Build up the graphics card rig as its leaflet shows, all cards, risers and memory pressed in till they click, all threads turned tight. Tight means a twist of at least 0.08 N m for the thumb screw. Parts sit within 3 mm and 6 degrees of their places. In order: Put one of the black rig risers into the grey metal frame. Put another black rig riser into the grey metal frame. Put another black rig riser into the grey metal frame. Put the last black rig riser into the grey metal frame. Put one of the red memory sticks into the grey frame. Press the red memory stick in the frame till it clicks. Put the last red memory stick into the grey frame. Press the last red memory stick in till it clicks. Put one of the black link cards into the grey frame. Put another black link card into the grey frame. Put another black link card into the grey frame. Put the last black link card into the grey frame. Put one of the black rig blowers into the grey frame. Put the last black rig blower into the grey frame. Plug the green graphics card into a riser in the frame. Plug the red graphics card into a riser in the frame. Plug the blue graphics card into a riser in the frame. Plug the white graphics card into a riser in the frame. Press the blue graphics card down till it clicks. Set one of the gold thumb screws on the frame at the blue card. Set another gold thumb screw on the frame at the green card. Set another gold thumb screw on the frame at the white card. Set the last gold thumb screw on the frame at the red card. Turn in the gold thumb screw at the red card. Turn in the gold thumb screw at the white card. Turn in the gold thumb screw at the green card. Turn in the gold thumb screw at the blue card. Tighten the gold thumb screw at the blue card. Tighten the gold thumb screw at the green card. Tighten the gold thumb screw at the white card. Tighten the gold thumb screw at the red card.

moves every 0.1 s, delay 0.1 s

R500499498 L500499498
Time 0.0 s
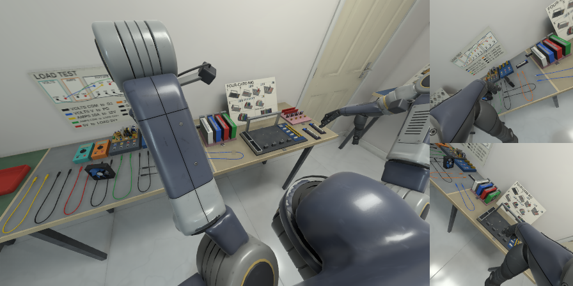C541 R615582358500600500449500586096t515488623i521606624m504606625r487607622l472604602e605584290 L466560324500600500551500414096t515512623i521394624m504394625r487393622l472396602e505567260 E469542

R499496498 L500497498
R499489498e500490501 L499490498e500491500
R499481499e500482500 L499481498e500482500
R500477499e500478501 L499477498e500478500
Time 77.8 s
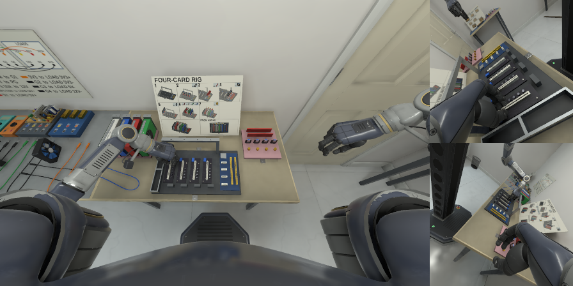C557 R600610313500600500400500505023t515528624i524565625m506566625r490540566l479539560e623576244 L446654323499600499400499500003t515463624i523445625m506445624r490457556l478458551e387603259 E500557

L499508500
L499502499
L499501499
hold
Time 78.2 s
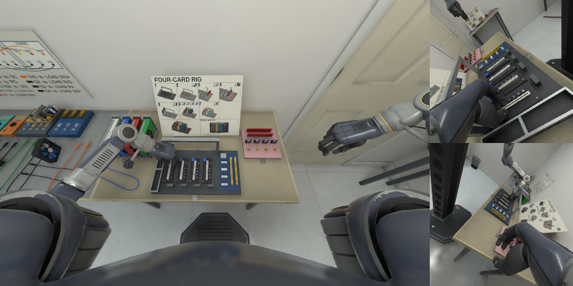C557 R600610313500600500400500505023t515528624i524565625m506566625r490540566l479539560e623576243 L446654322499600498400499501003t515463624i523445625m506445624r490457556l478458551e387603259 E500557

hold
hold
Ri500501500
Rt500493502i500511501m500504501r500500501
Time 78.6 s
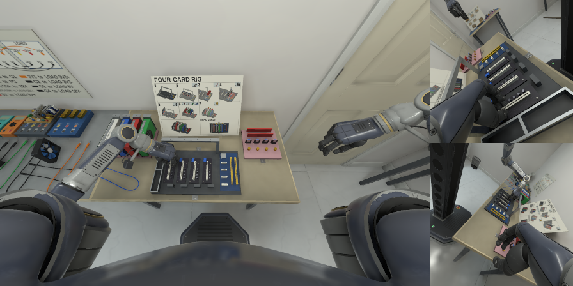C557 R600610313500600500400500505023t515528624i524565625m506566625r490540566l479539560e623576243 L446654322499600498400499501003t515463624i523445625m506445624r490457556l478458551e387603258 E500557

Rt499472501i500532498m500519501r499502515l500499505
Rt499453494i499549490m500540496r497523540l499507529
Rt500446482i498551482m498553486r496564545l494541545
Rt500461481i497533484m498545482r496587522l489578525
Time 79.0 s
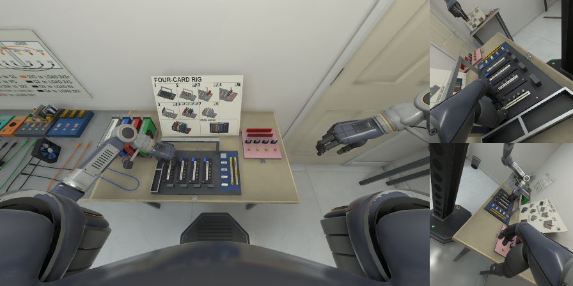C557 R600610313500600500400500505072t514503626i524595624m506585626r489542584l479537568e623576243 L446654322499600498400499501003t515463624i523445625m506445624r490457556l478458551e387603258 E500557

Rt498480486i498517489r500569499l491577498
Rt501494495m499511493l495545482
Rt501498498r502510494l501515488
R497500500t502503503i500497503m500497503r501498502 Lt502488496i499506498m500505498
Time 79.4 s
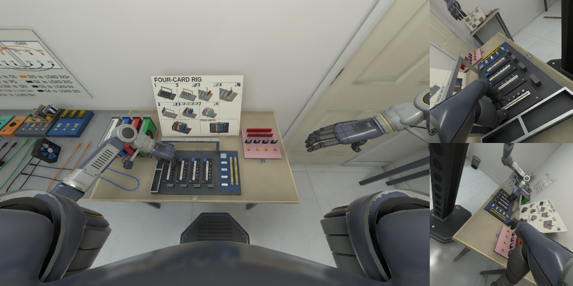C557 R600610313500600500400500505096t513464607i521629608m504629609r487628607l469618591e623576243 L446654322499600498400499501003t515463624i523445625m506445624r490457556l478458551e387603258 E500557

R489504503t500502501i500499501m500499501 Lt500496499i500502500m500502500
R479509507t500502502i500498503m500497503 L499500500t500501500i500499500m500499500
R470514515t500503502i500499501m500499501 Lt500502500i500498500m500498500
R466517523t500507504i499496502m500497501 L499498499t500503500i500497500m500496500
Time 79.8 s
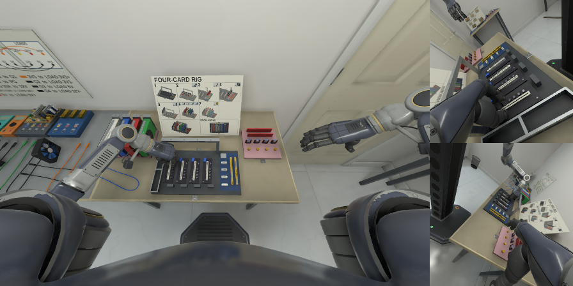C557 R596612315500600500400500505096t515466609i521628609m504628610r488626608l470622587e623578244 L446654322499600498400499501005t515464625i524444625m507445624r490457556l478458551e387603258 E500557

R466518528t500501500i500497501m500499500e496507529 L500488499t500504500i500496500m500495500e495494503
R468518532t500504502i500496502m500498501e495504532 L500477499t500507500i500493500m500491501r500502504l500501504e493490504
R471518534t500498499i500501500m500501500e492505535 L497467499500498500500l500501503e492487503
R474518536t500503503i500499501m500499501e490505537 L493461499500496500500m500496501r500502507l501502506e491486500
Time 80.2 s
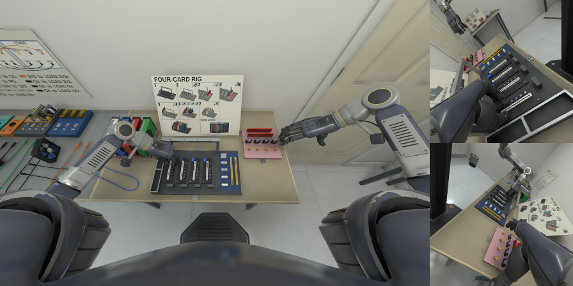C557 R581620327500600499400500505096t515470611i521624611m504626611r488626609l470622587e621581257 L446649322499600498400499501014t515468625i524439625m507439624r490457556l478459551e386600259 E500557

R476518537t500507505i500497502m500498501e487504538 L482466499500490500500l500500503e490488490
R477519538t500497499i500501500m500500501e485504539 L472475499500485500500r500500502l500500503e492492480
R478519539m500501500e482503539 L468483499500482500500r500500502l500500502e494495475
R479518540e479501539 L466487500500481500500r500500502e496496475
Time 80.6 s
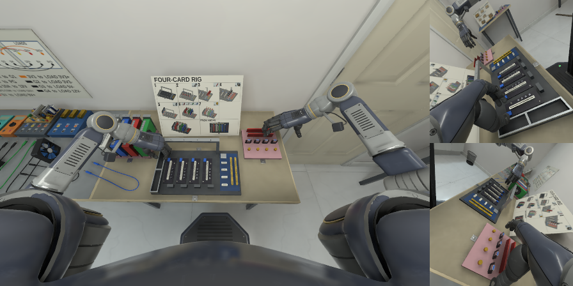C557 R570628344500600499400500505096t515474615i521622613m504624613r488626609l470622587e615583274 L439634322499600498401499486022t515472624i524435625m507435625r490459563l478460557e382595254 E500557

R481517540i500501499 L466488500501481500500e497496476
R484517538 L466489500501482500500r500500502l501500501
R486518534 L466489500500482501500
R488519528 L467488500500481501500r500501501
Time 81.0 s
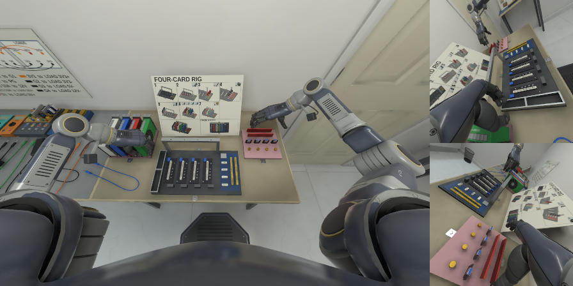C557 R562636362500600499400500505096t515468611i521625611m504626612r488626609l470622587e605583291 L424629322500600499409499458022t515472624i524435625m507435625r490459565l478460558e381594242 E500557

R493521517 L467488499500481500500l500501501
R498520507 L467488499501481500500e499493484
R500512502 L467488499501481501500
L467488500500481501500
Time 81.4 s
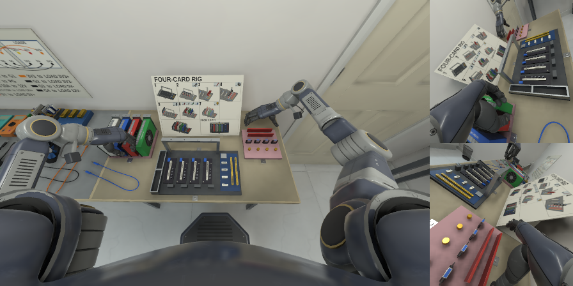C557 R559646371500600499400500505096t515468611i521625611m504626612r488626609l470622587e596585299 L409624322500600499425499434022t515472624i524435625m507435625r490460566l479461560e381592234 E500557

R501500499 L467489500500481500500
L467488500501482500500
L467488500501482501500e498491492
L467488500500481501500
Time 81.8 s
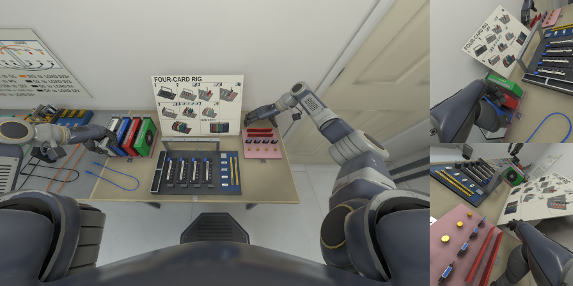C557 R559647371500600500400500505096t515468611i521625611m504626612r488626609l470622587e595586299 L394619323500600499447500415022t515472624i524435625m507435625r490460566l478461560e381590229 E500557

L467488499500481500500
L467488500501481500500
L467488500501481500500
L468489499500482501500e496489498
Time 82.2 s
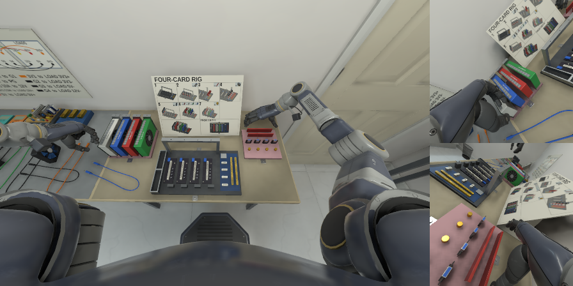C557 R559647371500600500400500505096t515468611i521625611m504626612r488626609l470622587e595586299 L379614323500600500474500403022t515472624i524435625m507435625r490460566l478461560e380587226 E500557

L472490499500484501500e495487500
L478492500500488500500
L488495499500493500500
hold
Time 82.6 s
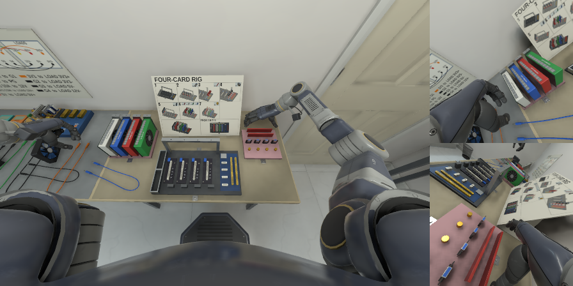C557 R559647371500600500400500505096t515468611i521625611m504626612r488626609l470622587e595586299 L366610324500600500498500400022t515472624i524435625m507435625r490460566l478461560e378583226 E500557

hold
hold
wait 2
R501499499 L502499499
R502499499 L503499499
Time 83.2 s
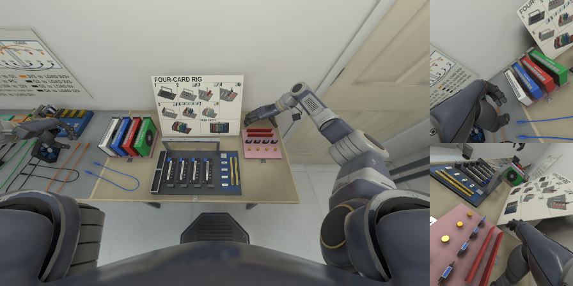C557 R559647371500600500400500505096t515468611i521625611m504626612r488626609l470622587e595586299 L365609324500600500500500400022t515472624i524435625m507435625r490460566l478461560e378582226 E500557

hold
L501500499
hold
R500501499
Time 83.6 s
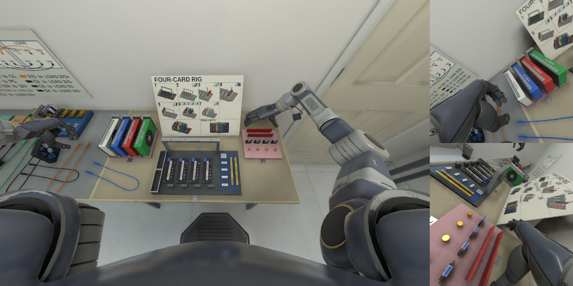C557 R559647371500600500400500505096t515468611i521625611m504626612r488626609l470622587e596586299 L366609324500600500500500400022t515472624i524435625m507435625r490460566l478461560e378582226 E500557

R501507499
R501513498501500500500
R501514498
R501512499
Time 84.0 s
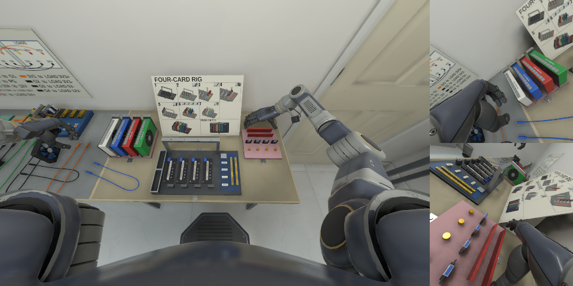C557 R559651371500600500400500505096t515468611i521625611m504626612r488626609l470622587e595587299 L366609324500600500500500400022t515472624i524435625m507435625r490460566l478461560e378582226 E500557

R500507499
R500502499
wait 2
Rt500501500i500492506m500495504r500495504l501495505 Lt500507500i500492500m500492500
Ri500490508
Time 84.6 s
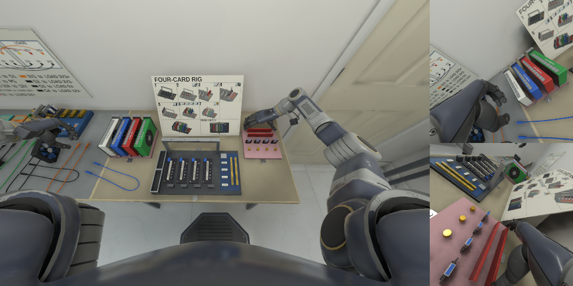C557 R559654371500600500400500505096t515468611i521625611m504626612r488626609l470622587e594589299 L366609324500600500500500400022t515472624i524435625m507435625r490460566l478461560e378582226 E500557

Ri500495504m500495504r500495504
Ri500502499m500495504r500495504l501497503
Rt500501500i500502497m500495503r499495504l501497503
Rt500505504i500493504m500499500r499493504l500494505
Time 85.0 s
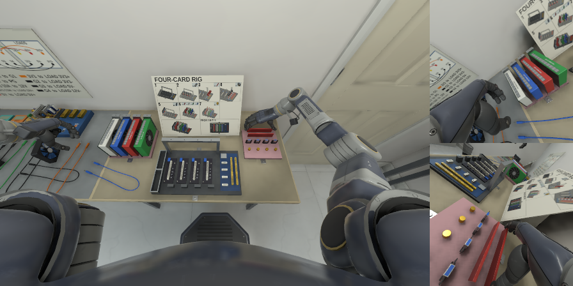C557 R559653371500600500400500505096t515467610i521621615m504620617r488620613l471617592e594589299 L366609324500600500500500400036t515479624i524427625m507427625r490460566l478461560e379582226 E500557

Rt500506504
hold
Rl500499501
Ri499494503
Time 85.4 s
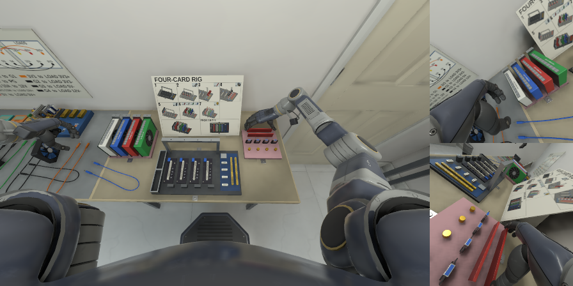C557 R559653371500600500400500505096t515469611i521620616m504619617r487614617l472611597e594589299 L366609324500600500500500400037t515479624i524427625m507427625r490460566l478461560e379582226 E500557

R501499499t500503502
R501496499
R500491499t500499499i500491504m500499500e504493501
R500484499
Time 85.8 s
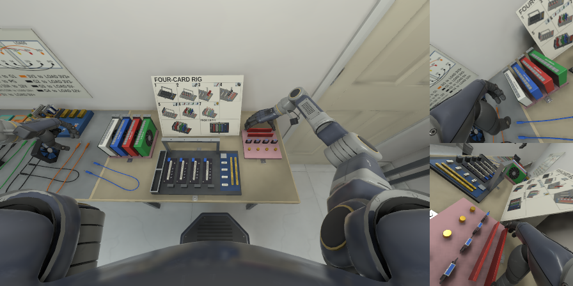C557 R559653371500600500400500505096t515472614i521621615m504619617r487614617l472611598e594588299 L366609324500600500500500400037t515479624i524427625m507427625r490460566l478461560e378582226 E500557

R498478495500503500500
R493472488500508500500
R490474481500513500500t501502500i499491504
R487482477500517501500
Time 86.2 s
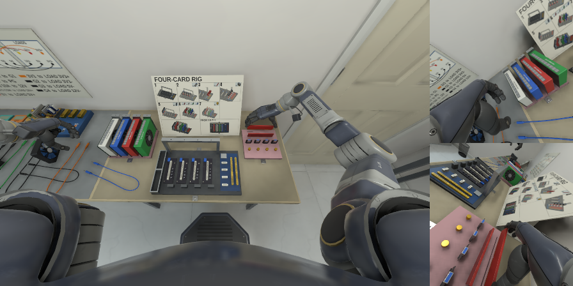C557 R558643369500600500401500511096t514472614i522621615m504618617r487614617l472611598e600586295 L366609324500600500500500400037t515479624i524427625m507427625r490460566l478461560e378582225 E500557

R484490475500519501500t501502501i499488505m500499500e519506471
R483496475500519501500i499485506e516505473
R483499475499518502500
R484500475499518502500t500503502i499485507m500499501
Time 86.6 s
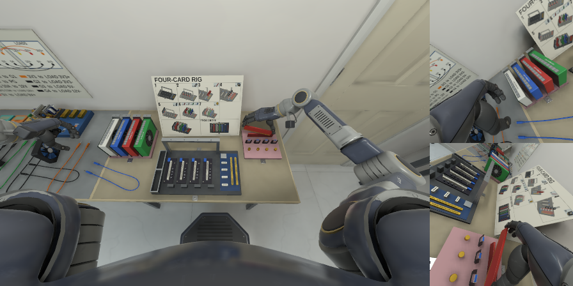C557 R551639359500600501407500538096t516474614i522621615m504618617r487614617l472611598e609588282 L366609324500600500500500400037t515479624i524427625m507427625r490460566l478461560e378582226 E500557

R484500475500518501500
R484500475500519501500t499505502i499485507m500498501
R484500475499519501500i499482507
R483500475499518501500t498504501i499481507
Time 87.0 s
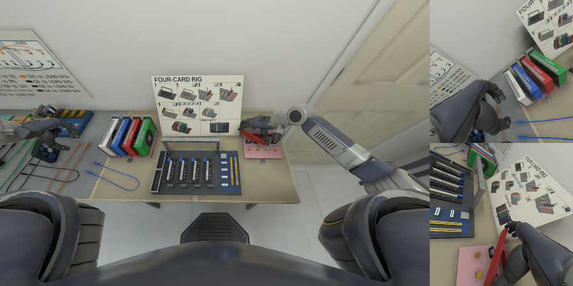C557 R543639348498600501422498562096t516475616i522622615m504617618r487614617l472611598e612592272 L366609324500600500500500400037t515479624i524427625m507427625r490460566l478461560e378582226 E500557

R483500475499518501500t498504502i499479508m500499500
R484501475499519501500t498505502i499478508m500499500
R484501475499519501500t499505502m500498500
R484500476499519501500t499506502i499477509e487521492
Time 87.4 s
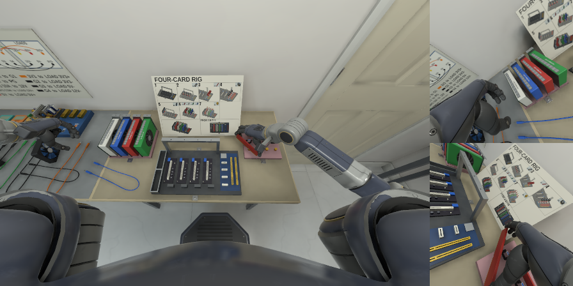C557 R536639338497600500442498582096t515477617i522622615m504615618r487613617l472611598e611598265 L366609324500600500500500400037t515479624i524427625m507427625r490460566l478461560e378582226 E500557

R484500476499519501500t499507503i498476509
R485500476499518501500
R485500476499518500500t500508503m500499501
R484500476499519500500
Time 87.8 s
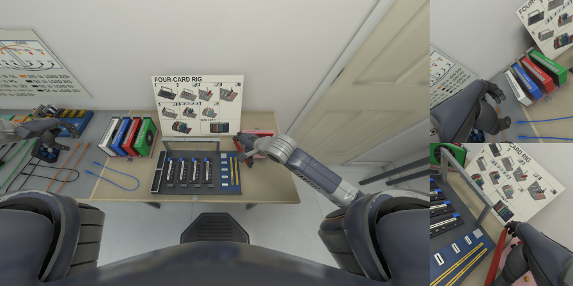C557 R528639327495600500468498595096t515476617i522621615m504614618r487613617l472611598e604608261 L366609324500600500500500400037t515479624i524427625m507427625r490460566l478461560e378582226 E500557

R484504476499519500500t500508502
R485510476499518500500t499506502
R488516480499514501500t498504501i499477509m500501500
R493521488499508501500t498503500m500501499
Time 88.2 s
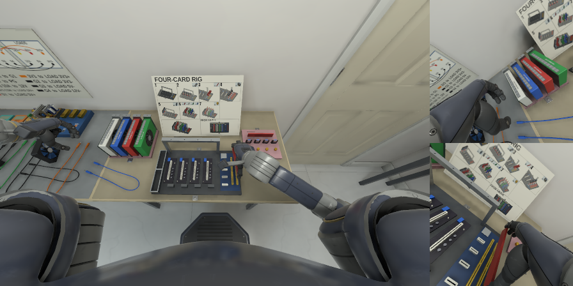C557 R521641317494600500496500600096t516477617i522622615m504613619r487613617l472611598e593618260 L366609324500600500500500400037t515479624i524427625m507427625r490460566l478461560e379582226 E500557

R498519494499504500500t498502500
R500509497i499477509m500501500
R501502499m500501500
R501500499t499504501i499474509m500499500
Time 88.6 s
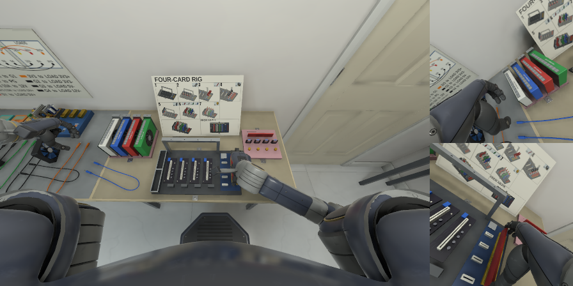C557 R519648313494600500505501600096t515477617i522622615m504614618r487613617l472611598e591619258 L366609324500600500500500400037t515479624i524427625m507427625r490460566l478461560e378582226 E500557

Ri498475509m500499500
Rl500492505
Rt499503501i498474509l498488508
Rl495484509
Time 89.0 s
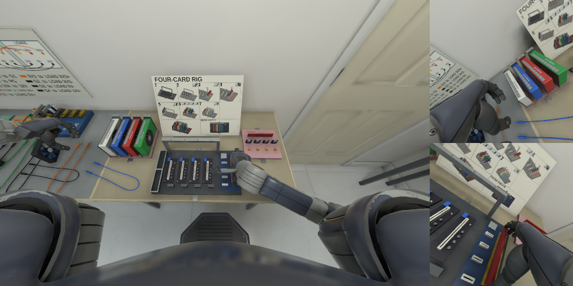C557 R519648313494600500505501600096t516477617i522622615m504613618r487613617l472609599e591619258 L366610324500600500500500400037t515479624i524427625m507427625r490460566l478461560e379582226 E500557

Rl496483507
Rt498503501l497482506
Rl498482504
Rl501483502
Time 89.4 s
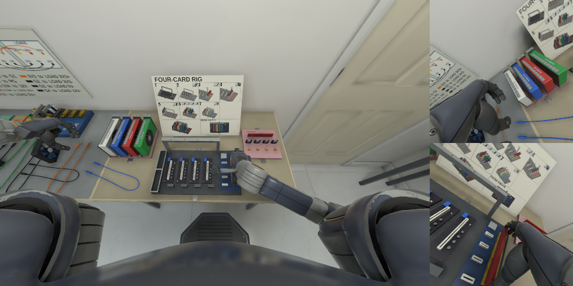C557 R519648313494600500505501600096t516477617i522622615m504613618r487613617l467588609e591619258 L366610324500600500500500400037t515479624i524427625m507427625r490460566l478461560e378582226 E500557

Rl504484501
Ri499475509l506484499
Rl506485498
Rl506485497
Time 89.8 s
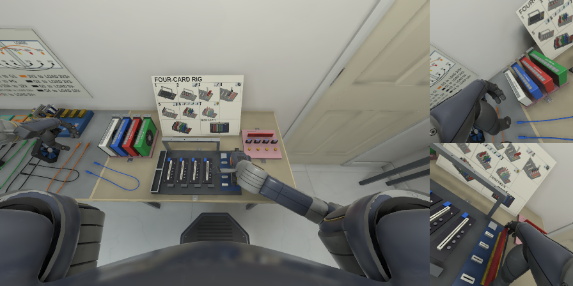C557 R519648313494600500505501600096t515477617i522621615m504613618r487613617l470567611e591619258 L366609324500600500500500400037t515479624i524427625m507427625r490460566l478461560e378582226 E500557

Rl506486495
hold
R501501500501500500500
R502503501501501500500
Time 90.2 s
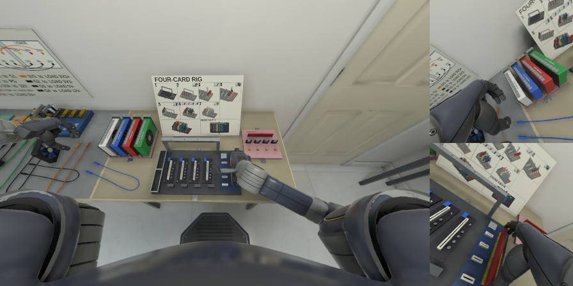C557 R519648313494600500505501600096t515477617i523621615m504613618r487613617l477549606e591619258 L366609324500600500500500400037t515479624i524427625m507427625r490460566l478461560e378582226 E500557

R502504501501501500500
R502503500
R501502499
R500502499
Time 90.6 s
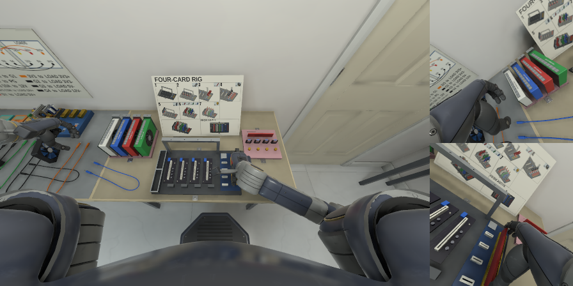C557 R519650314494600501506499600096t515477617i523621615m504613618r487613617l477548606e592619258 L366609324500600500500500400037t515479624i524427625m507427625r490460566l478461560e378582226 E500557

R500502499
R501502499
R501502499
R501501499
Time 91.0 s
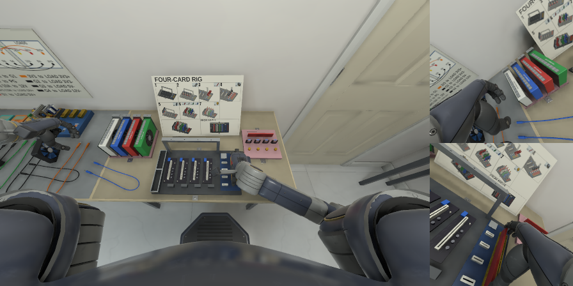C557 R519651314494600501505499600096t515477617i523621615m504613618r487613617l477548606e592619258 L366610324500600500500500400037t515479624i524427625m507427625r490460566l478461560e379582226 E500557

hold
hold
R501501499t499502501i499488506l502493496
R501502499t500499500i500500501l501500500
Rt500499499i500501499m500502499r500502499l500503501
